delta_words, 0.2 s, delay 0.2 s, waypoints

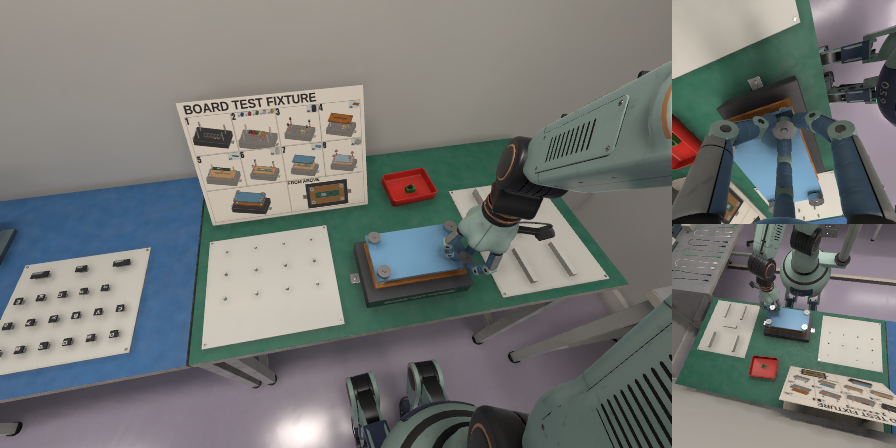R 266 530 277, 0 100 -1, -64 -1 -77, 21, tips 0 -18 146, 17 9 146, -16 10 145. Base. Head -10 56. Camera 643, 0 83 56, 100 0 0

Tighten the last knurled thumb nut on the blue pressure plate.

R up 1 cw 26 close 15t500513494i480490490m515490491 B499500500
